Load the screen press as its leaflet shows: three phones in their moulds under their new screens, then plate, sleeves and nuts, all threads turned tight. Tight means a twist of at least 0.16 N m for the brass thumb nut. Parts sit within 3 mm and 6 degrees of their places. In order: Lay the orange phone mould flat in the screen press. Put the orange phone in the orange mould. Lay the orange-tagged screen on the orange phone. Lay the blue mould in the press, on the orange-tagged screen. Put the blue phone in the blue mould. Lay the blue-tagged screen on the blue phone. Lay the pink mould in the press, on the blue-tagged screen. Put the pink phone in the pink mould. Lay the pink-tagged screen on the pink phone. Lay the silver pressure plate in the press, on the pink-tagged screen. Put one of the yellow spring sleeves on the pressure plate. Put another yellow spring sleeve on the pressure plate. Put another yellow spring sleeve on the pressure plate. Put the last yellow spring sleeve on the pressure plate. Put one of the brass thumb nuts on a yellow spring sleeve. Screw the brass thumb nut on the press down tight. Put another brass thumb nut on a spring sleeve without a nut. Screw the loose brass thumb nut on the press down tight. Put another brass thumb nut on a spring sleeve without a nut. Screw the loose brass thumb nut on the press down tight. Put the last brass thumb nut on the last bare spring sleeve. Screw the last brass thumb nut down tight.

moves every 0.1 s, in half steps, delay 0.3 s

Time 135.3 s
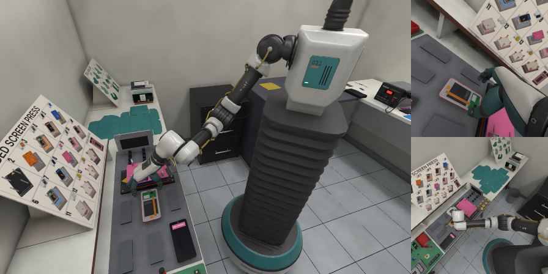C536 R448653369498600500405498470076t515501624i524592625m506593625r490540566l479539559e522612441

R504542498
R503532501
R503516501
hold
hold
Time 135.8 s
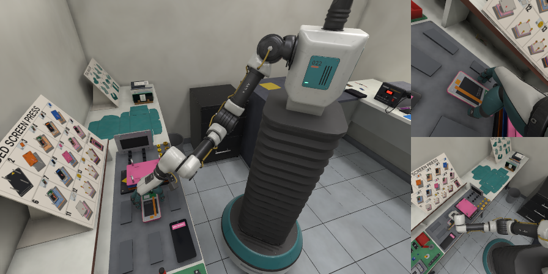C536 R449669368498600500405498469076t515501624i524592625m506593625r490540566l479539559e526614436

Rt500506500i500494500m500494500
Rt500511500m500489500
Ri500495500
Rt500499500i500501500m500499500
Rt500505500i500496500m500498500
Rt501513499i499493500m500495499r500500497l500500498
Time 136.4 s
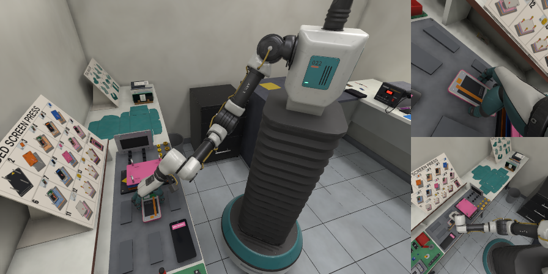C536 R449671368498600500405498469067t515506624i524588625m506588625r490540566l479539559e527614435

R503492501t501519499i499490500m500492499l501500497
R503468501r500500497
R500438500498498501500t500519499i500489500m500490499r500500497l501501497
R498404505498492501500r500500497
R498390514500484500500l500500498
R494406529500468500500i499491500r500500497l500500498
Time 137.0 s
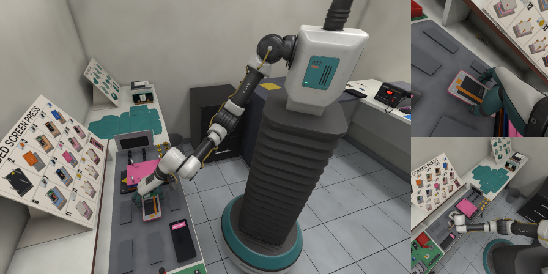C536 R449667368498600500405498469063t515508624i523586625m507586625r490540563l479539557e527614436

R491444542502454499500
R490474549502444499500t502519498m499491499r500501497l500501498
R488488550500442500500
R488494550500442500500
R488494550500442500500i499490499r499501499l500501499
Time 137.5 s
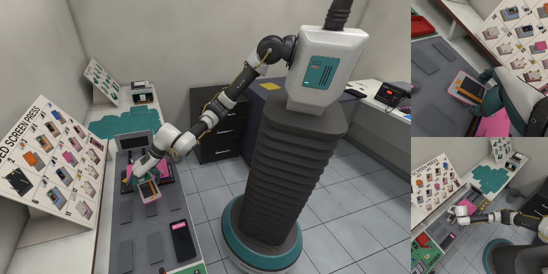C536 R447649374498600499415498447063t515508625i524586626m507586625r491540558l479540553e517609450

R489492547500442500500
R490494549499442498500
R488494550499442498500r500501499l500501499
R485494549500442500500
R485494549500444500500
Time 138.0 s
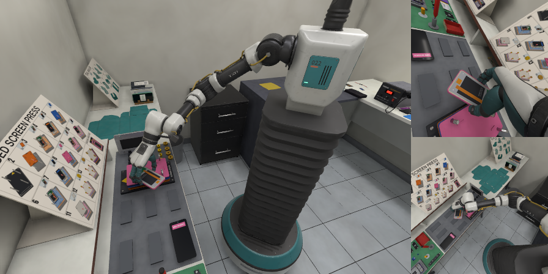C536 R444648386499600499451498413063t515508624i523586625m506586625r490542557l478541552e503592471

R487494548500444500500
R487494548500442500500
R489496547500442500500
R492512541499450498500
R496532530499460498500
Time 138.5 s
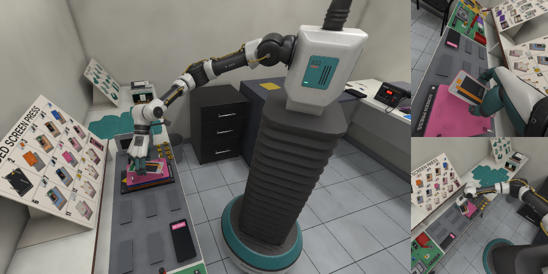C536 R440648398499600499498499400063t515508624i523585625m506586625r490543556l478542551e494576476

R501548517500476500500t500519499
R504548505
R504530500
R504510500
hold
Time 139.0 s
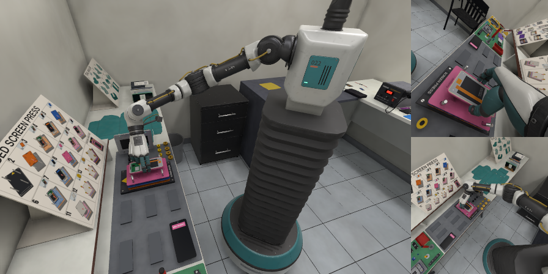C536 R438655406501600498531498405063t515508624i523585625m506586625r490543556l478542551e494581466

hold
hold
R504498498
R503502497
R503506497
R504504498
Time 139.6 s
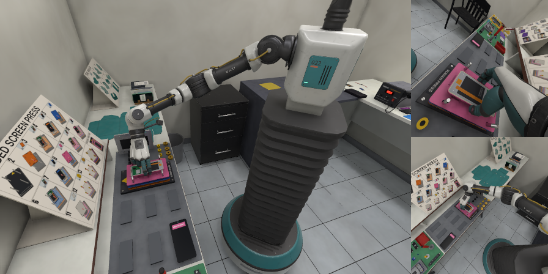C536 R438658406500600498531498405063t515508625i523585625m506586625r490543556l478542551e495584463

R504502500
hold
hold
Rt500514499i500493500m500493499
Rt500505500i500498500m500498500
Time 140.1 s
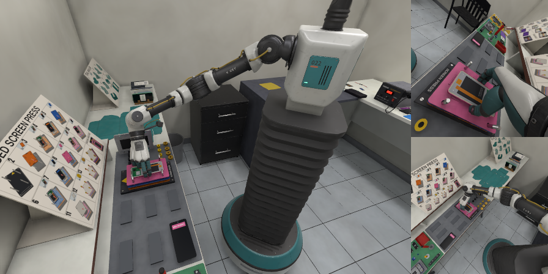C536 R438660405500600498531498405063t515508625i523585625m506586625r490543556l478542551e495585461

Rt500499500i500501500m500501500
Rt500497500i500503500m500503500
Rt500496500i500504500m500504500
hold
Rt500497500
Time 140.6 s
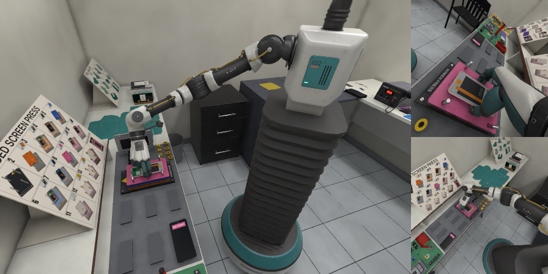C536 R438660405500600498531498405066t514506624i524587625m506587625r490543556l478542551e495585460

hold
Rt500497500
R503494501
R503492501t501497500
R504480500t501499500i500501500
R505464497500502500500t500501500r500497503l500500503
R512446483500512500500r500498506l500499504
